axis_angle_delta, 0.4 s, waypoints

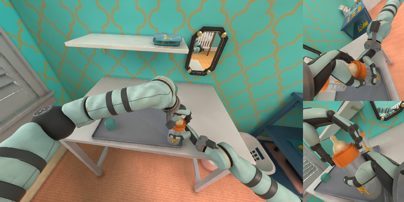R 477 -130 80, 18 97 -17, 98 -19 -1, 34, tips 14 14 103, 19 60 104, 5 60 104. L 467 -152 137, 0 0 -100, -31 95 0, 57, tips 13 -5 104, 18 -74 105, 3 -75 105. Camera 218 -10 487, 75 -8 -66, -9 -100 2

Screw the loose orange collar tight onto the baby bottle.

right position: 0.0 0.0 0.0; rotation: 0.46 -0.56 0.69 0.1; gripper: 1.9; thumb: 0.3 3.6 -1.1; index: -0.2 -2.4 -0.7; middle: -0.1 -1.4 -0.6
left position: 0.2 -0.1 0.0; rotation: 0.01 0.01 1.00 26.3; gripper: 6.8; thumb: 0.0 0.6 0.0; index: 0.0 -0.6 0.0; middle: 0.0 -0.4 0.0
